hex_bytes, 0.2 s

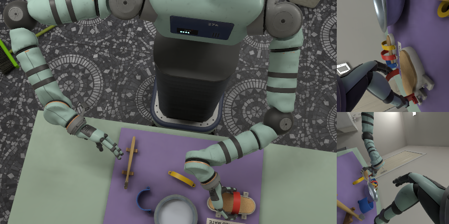R -181 1009 163, 42 71 -57, 72 -64 -27, 81, tips 13 -11 103, 18 89 104, 4 90 106. L 213 1111 9, 81 58 -11, 11 4 99, 69, tips 13 2 104, 18 -81 105, 3 -78 105. Base. Camera 1170, 0 96 28, 100 0 0

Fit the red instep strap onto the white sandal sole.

8008008008008008000008008008008008008008008008008347F48197F57D6811546800800800800800800800800800800800800
